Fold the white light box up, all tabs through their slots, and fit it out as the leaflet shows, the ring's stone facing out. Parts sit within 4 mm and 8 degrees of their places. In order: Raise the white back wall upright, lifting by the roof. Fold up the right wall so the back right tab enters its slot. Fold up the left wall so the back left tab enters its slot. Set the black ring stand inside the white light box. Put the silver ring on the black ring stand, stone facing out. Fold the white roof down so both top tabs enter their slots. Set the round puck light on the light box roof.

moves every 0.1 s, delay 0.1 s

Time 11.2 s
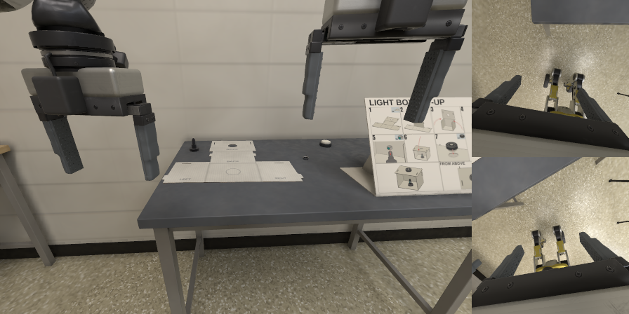C523 R539513309500600500599500485110e579476252 L458532307500600500599500485110e399493269 E509523

hold
R500498500 L500498500
R500494500e500494500 L500494500e500494500
R500488500e500487500 L500487500e500487500
R500482500e500481500 L500482500e500481500
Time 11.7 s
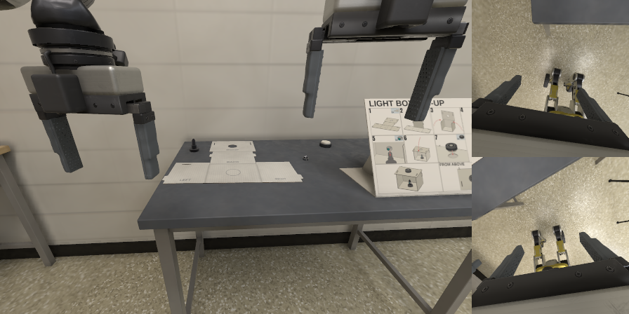C523 R539513309500600500599500485110e578476252 L458532307500600500599500485110e399493269 E509523

R500477500e499479500 L500477500e500479500
R500474500e498479501 L500474500e501478500
R499476500e499480500 L500477500e501479500
R500479500e500480500 L500479500e500479500
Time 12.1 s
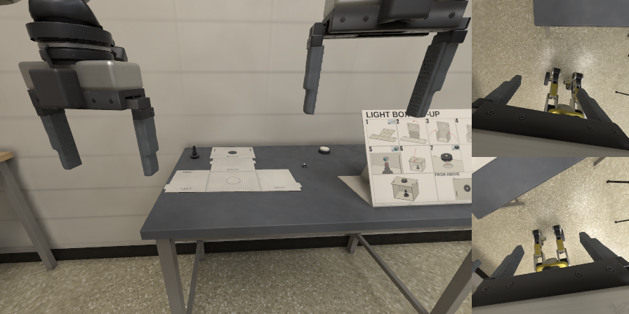C523 R539511309500600500599500485110e578476252 L458530307500600500599500485110e400493269 E509523

R500480500e500479500 L500480500e500479500
R500480500e501479500 L500479500e500479500
R500479500e500479500 L500480500e500479500
R500479500e500479500 L500480500e500479500
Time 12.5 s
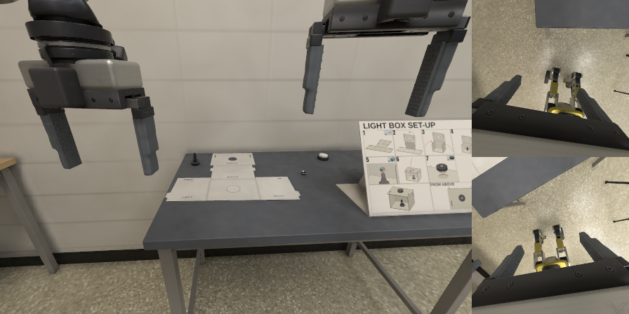C523 R539512309500600500599500485110e578476252 L458530307500600500599500485110e400493269 E509523

R500479500e500479500 L500480500e500479500
R500480500e501479500 L500480500e500479500
R500480500e501479500 L500479500e500479500
R500479500e500479500 L500478500e500479500
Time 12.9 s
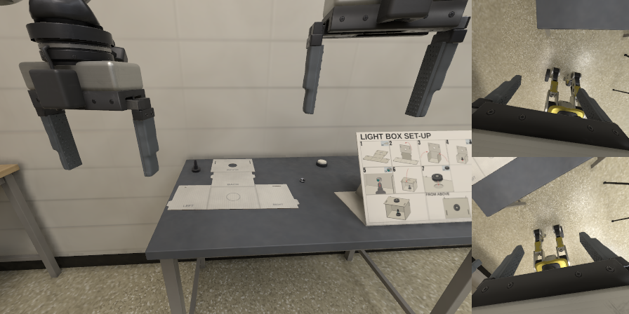C523 R539512309500600500599500485110e578476252 L458531307500600500599500485110e399493269 E509523

R500479500e500479500 L500479500e500479500
R500479500e500479500 L500480500e500479500
R500482500e501479499 L500482500e499480501
R500488500e502481499 L500487500e498483501
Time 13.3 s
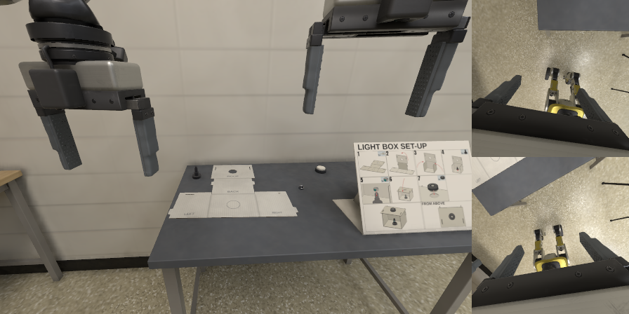C523 R539512309500600500599500485110e578476252 L458531307500600500599500485110e399493269 E509523

R500494500 L500494500e499491500
hold
hold
R500499500
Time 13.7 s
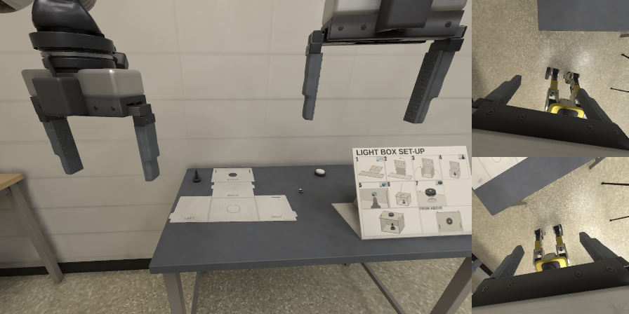C523 R539513309500600500599500485110e578476252 L458532307500600500599500485110e399493269 E509523

hold
hold
B504500501
B513500504
B525500508
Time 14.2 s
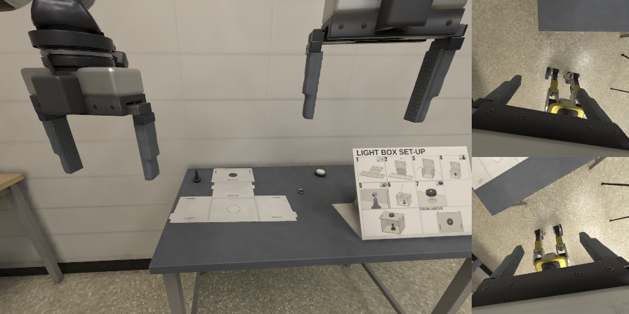C523 R539513309500600500599500485110e579476252 L458532307500600500599500485110e399493270 E509523

B537500511
B548501514
B556501517
B561501518
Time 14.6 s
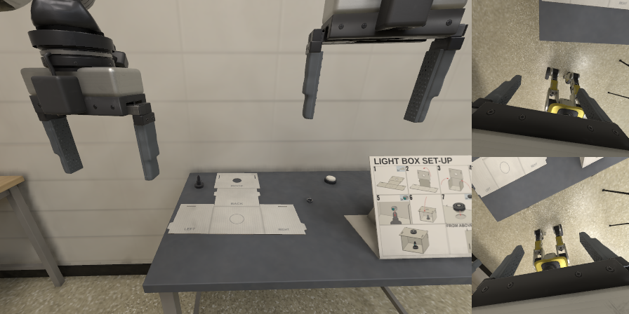C523 R539513309500600500599500485110e578476252 L458532307500600500599500485110e399493269 E509523

B564501519
B565501520
B564501520
B560501518
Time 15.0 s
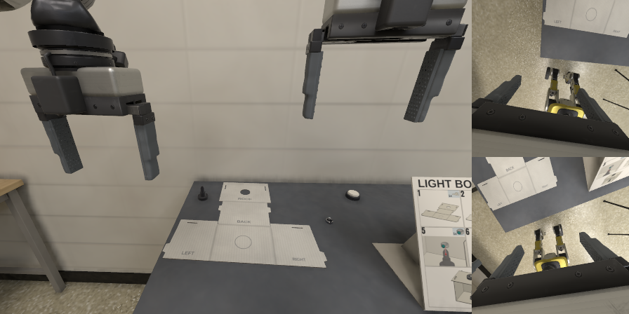C523 R539513309500600500599500485110e578476251 L458532307500600500599500485110e399493269 E509523

B555501517
B547501515
B537501511
B526500508
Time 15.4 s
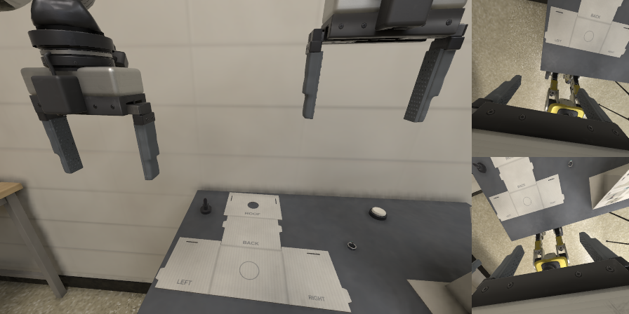C523 R539513309500600500599500485110e578476251 L458532307500600500599500485110e399493268 E509523

B515500505
B505500504
B500500508
B499500518
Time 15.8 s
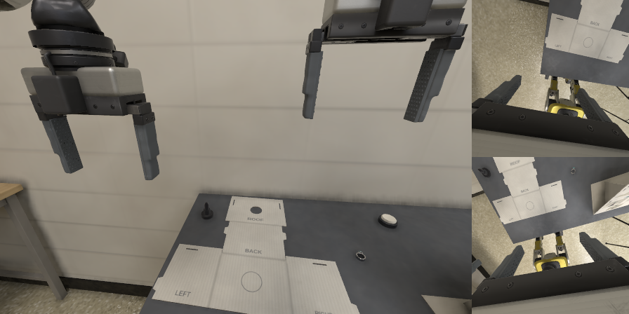C523 R539513309500600500599500485110e578476252 L458532307500600500599500485110e399493269 E509523

B501500530
R499500501 B502500541
L499500500 B502500550
R499500500 B502500558
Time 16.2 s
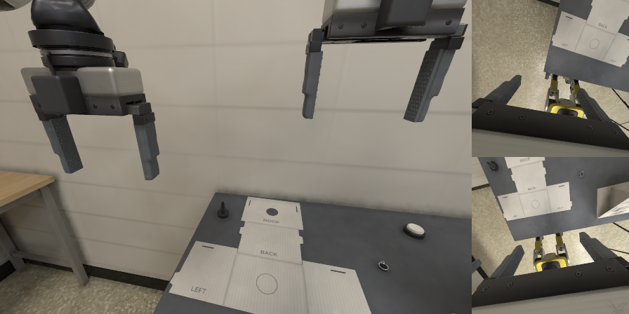C523 R538513309500600500599500485110e578476251 L458532307500600500599500485110e399493269 E509523

B502500565
B502500571
L499500500 B502500575
B502500578
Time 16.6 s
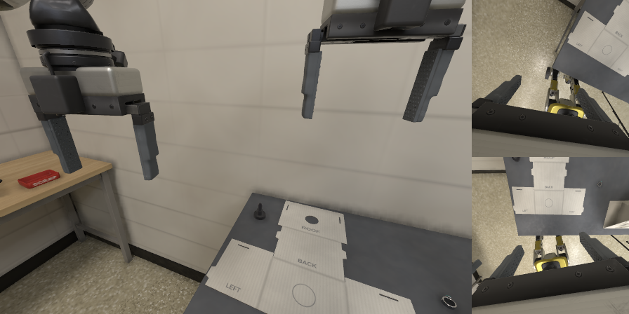C523 R538513309500600500599500485110e578476252 L458532307500600500599500485110e399493269 E509523

R499500500 B502500580
B502500579
B502500577
B501501574
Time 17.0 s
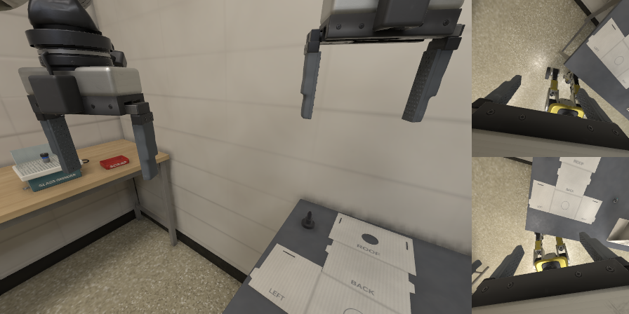C523 R538513309500600500599500485110e578476252 L458532307500600500599500485110e399493269 E509523

B501501570
L500500500 B502500564
R501500500 B502500556
R502500500 B501500548
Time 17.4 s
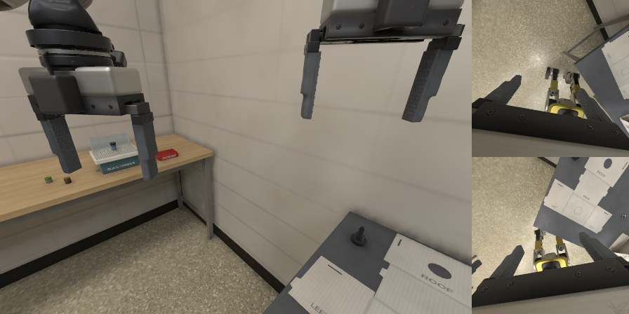C523 R538513309500600500599500485110e578476252 L458532307500600500599500485110e399493269 E509523

B501500539
B501500529
R501500500 L501500500 B500500517
L502500501 B500500507
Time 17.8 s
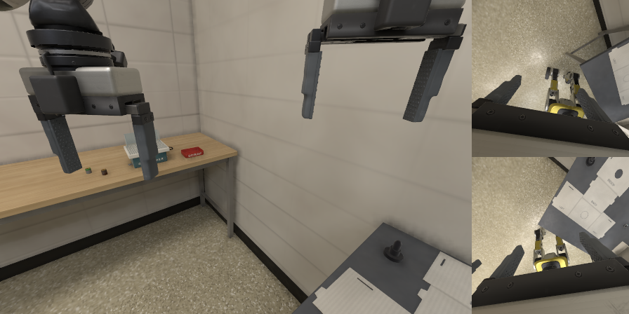C523 R538513309500600500599500485110e578476252 L458532307500600500599500485110e399493269 E509523

R501500499
hold
hold
hold
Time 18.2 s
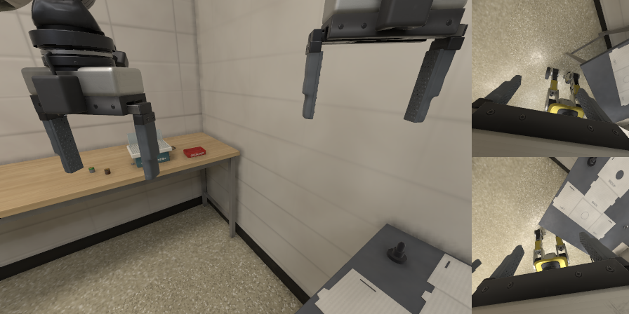C523 R539513309500600500599500485110e579476252 L458532307500600500599500485110e399493269 E509523

E498501
E481513
E452532
E424551
E410560
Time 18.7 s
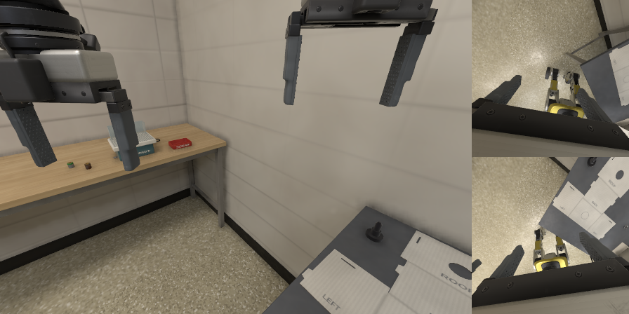C529 R525511314500600500600500501110e573474264 L446529300500600500600500501110e394491253 E500529

E418554
E445536
hold
hold
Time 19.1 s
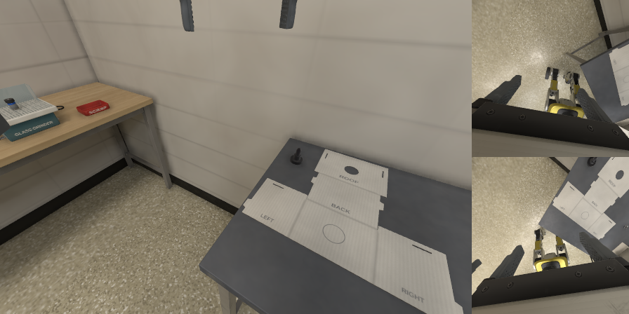C540 R499506318500600500596500529110e560469283 L427525283500600500596500529110e390486223 E484539

hold
hold
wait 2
R506506503500501500490e508504505 L500505504496495497460e498504510
R515513506500503500500e518508510 L500511509490488493460e497508520
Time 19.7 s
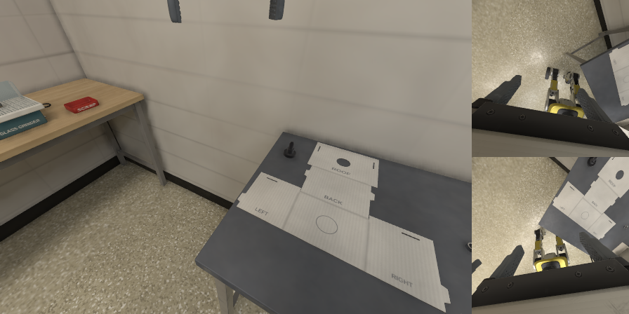C540 R499506319500600500595500530107e561470285 L427525282500600500595500531109e390487223 E483540

R527523513500506500500e529512511 L501519518481478487460
R537531517500508500500e538519513 L503526525474470482480
R544537520500509500500 L503530530469465479500
R547540521500510500500e543527511 L503530533468463477500
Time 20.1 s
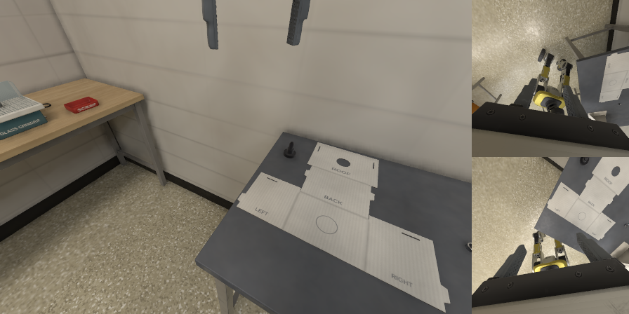C540 R511517324500600500598500521100e576477290 L427534290527593474577495564050e391492239 E483540

R546540521500510500500e541529509 L503529535468462477500e493547540
R546539520500510500500e537529506 L503528536469463478500e488563533
R545538520500510500500e535533505 L502528537469463478500e489569524
R546539520500510500500 L501526538469463478500e493567516
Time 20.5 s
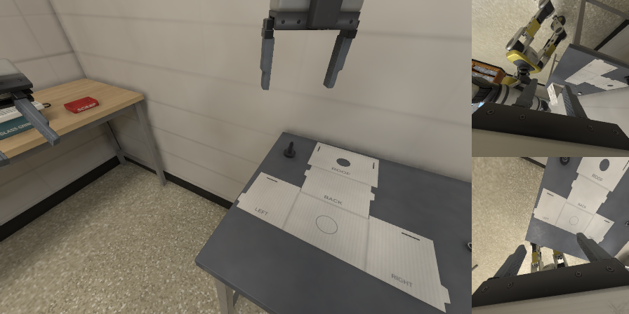C540 R532535333500600500600500506100e593491293 L428546306573559465533515593050e388517254 E483540

R547540520500510499500e530535501 L500526541468462478500e496569507
R547540520500510499500e528536500 L498527544468461477500e497568499
R547540521500510500500e525536498 L496527544469462478500e499561491
R548540521500510500500e521534495 L495525542470465479500e501551486
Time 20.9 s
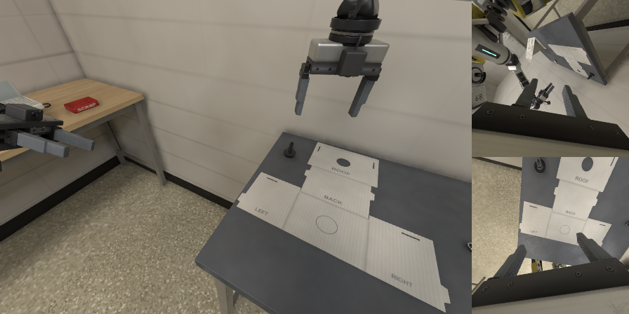C540 R552552343500600500600500490100e605506293 L428559324598518496493556583050e387545255 E483540

R548540521500510500500e517532495 L495519533477472484500e500537485
R548541521500510499500e514528495 L496512522485481489500e499523487
R548541521501510499500 L498505512493490495500e500512492
R548541522501510500500e507521498 L499502505498496498500
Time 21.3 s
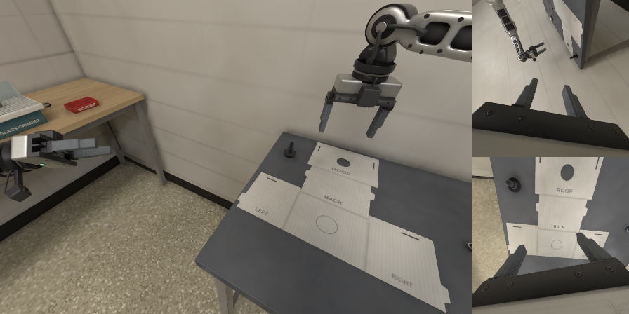C540 R572570352500600499597500475100e612518291 L426566336596500528483581557050e388556250 E483540

R548540522500510500500
R548541522500511500500
R546541522501510500500
R545541521501509499500
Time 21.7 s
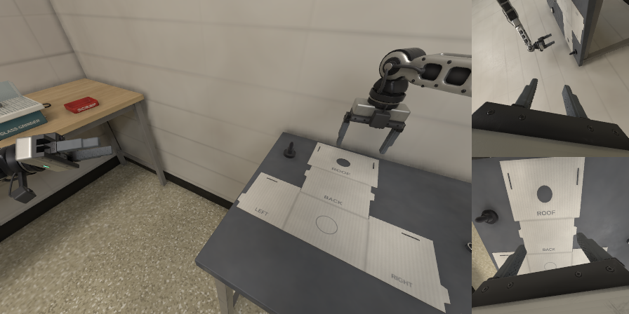C540 R593588361499600499592500460100e611525293 L426567337595500530483581556050e388557250 E483540

R539539520501508499500
R531536518501507500500
R520532514501504500500
R511527511501502500500
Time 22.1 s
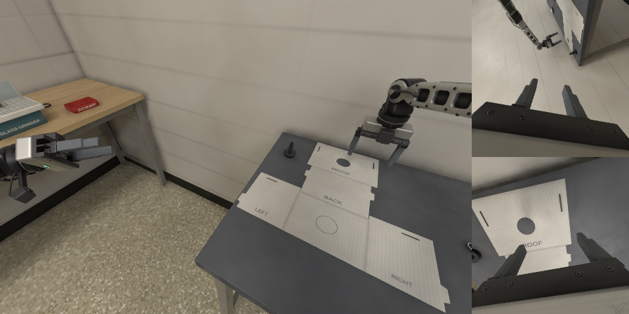C540 R610605369500600499587500450100e605532301 L426567337595500530483581556050e388557250 E483540

R505519508
R502511505
R500505503
R500502502
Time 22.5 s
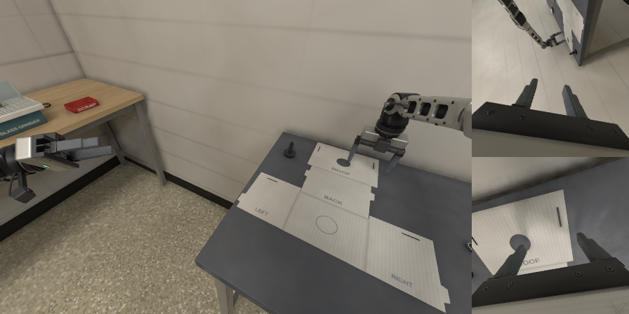C540 R612612372500600500586500449100e601536304 L426567337595500530483581556050e388557250 E483540

R500501501
hold
hold
R500503500
R500506500
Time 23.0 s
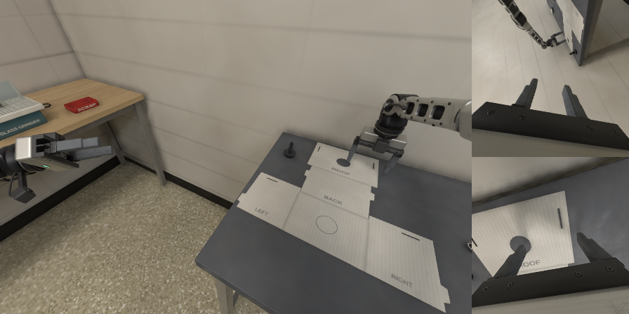C540 R612613372500600500586500449100e601536304 L426567337596500530483581556050e388557250 E483540

R500509500
R500510500
R500509500
R499505501
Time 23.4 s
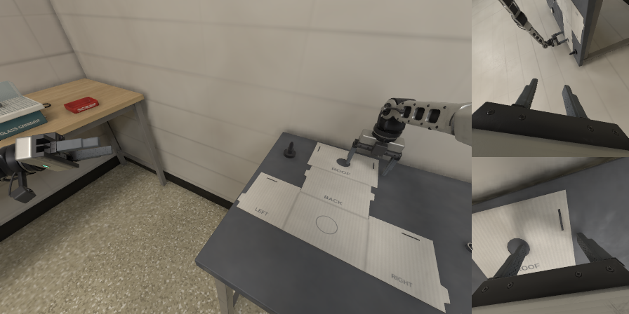C540 R612617372500600500586500449100e600538305 L426567337596500530483581556050e388557250 E483540

R500502500
hold
R500502500500500500460
R500502500500500500460
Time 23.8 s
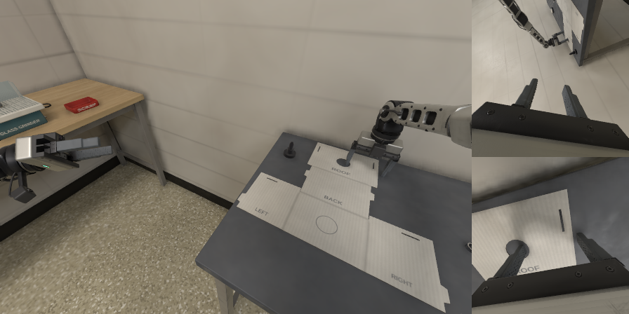C540 R612617372500600500586500449100e599538305 L426567337596500530483581556050e388557250 E483540

R500502500500500500460
R500502500500500500490
R500502500500500500490
R500502500500500500490
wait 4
R500499500
R499496500501500499500
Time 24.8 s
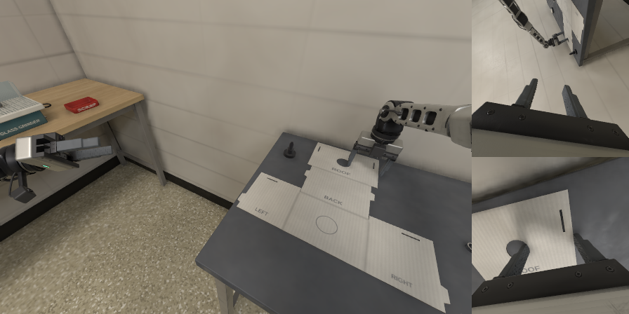C540 R612617372500600500586500449087e600538305 L426567337596500530483581556050e388557250 E483540

R497491500503500499500
R494487501503500498500
R491485502503499498500
R486485503504498498500
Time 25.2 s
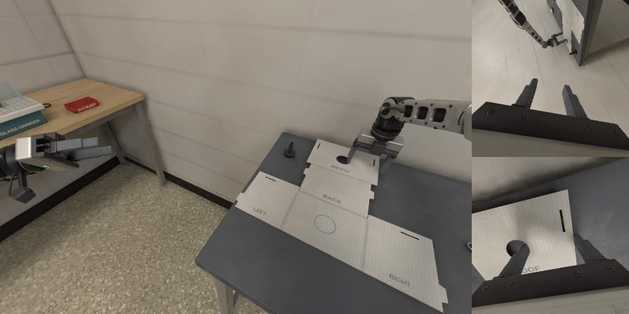C540 R609612373503600505587500450087e603534302 L426567337596500530483581556050e388557250 E483540

R482484503504497498500
R478482504504497498500
R475479504506497497500
R472476503507496497500
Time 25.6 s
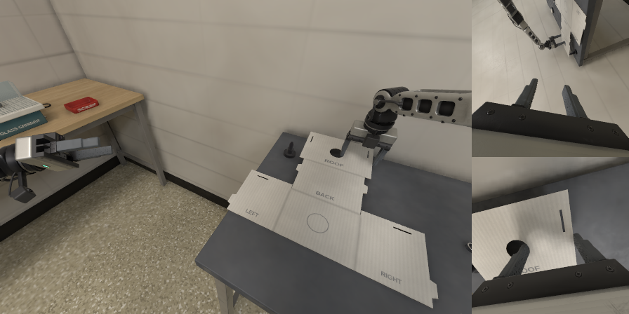C540 R600604374506599512589500454087e607529299 L426567337596500530483581556050e388557250 E483540

R470473502507496497500
R468472502508496496500
R467470500509496496500
R467469498509496496500
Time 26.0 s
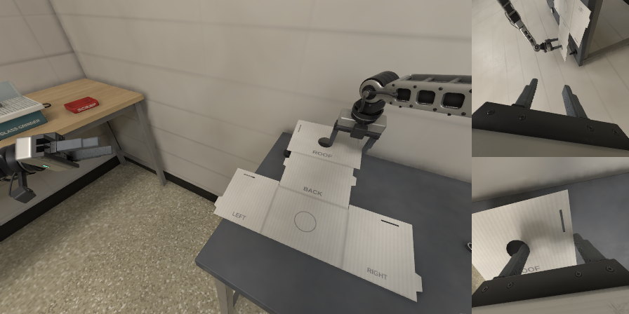C540 R587592375511596525591500460087e609525296 L426567337596500530483581556050e388557250 E483540

R468469497509496496500
R469470496509496496500
R471471493509496497500
R474472492509497497500
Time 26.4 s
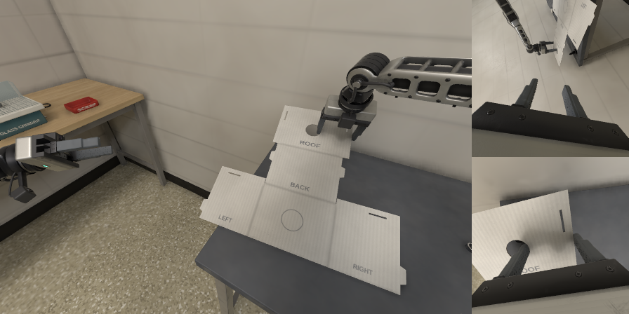C540 R573579372515591539594500465087e610522294 L426567337596500530483581556050e388557250 E483540

R479474491508498497500
R482477491508498497500
R487480491507498498500
R491483491506499498500
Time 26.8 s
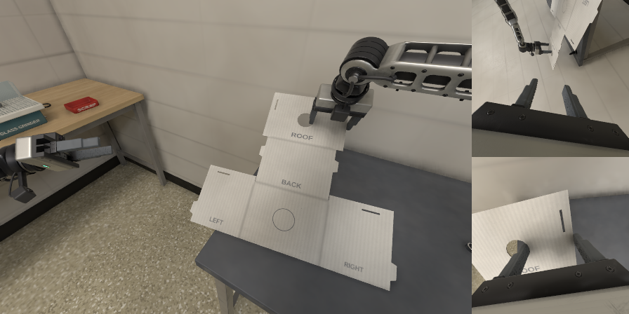C540 R565568368517584551595500468087e610520293 L426567337596500530483581556050e388557250 E483540

R495487492504500499500e502496496
R497490494503500499500e502495496
R498494496502500499500
R499497498
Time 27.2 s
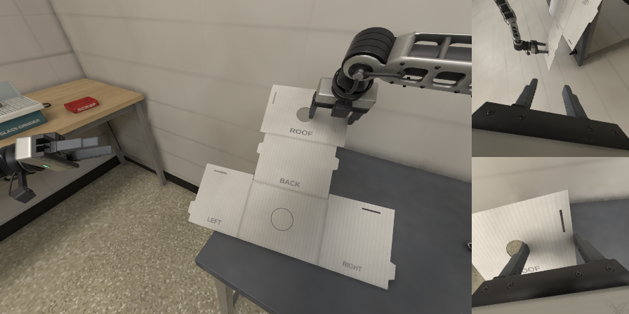C540 R564564366519581555595500468087e611518292 L426566337596500530483581556050e388557250 E483540

R500499499
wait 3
R499500500
L501500500 B500500498
R498500501 L501500501 B500500497
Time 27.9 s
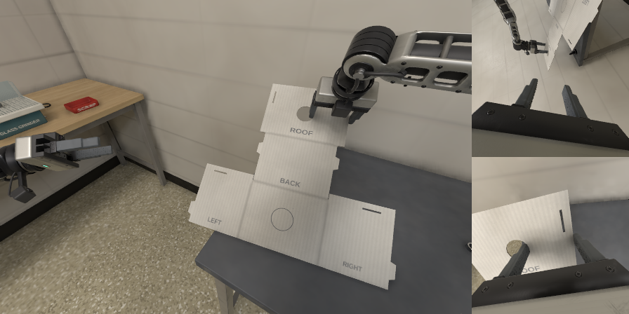C540 R563563365519581555595500468087e611518292 L426566337596500530483581556050e388557250 E483540

R498500501501499500500 L502500502 B500500496
R497500501 L503500502 B500500494
R496500502500499500500 L503500501500501500500 B500500492
R494500503 L503500501 B500500491
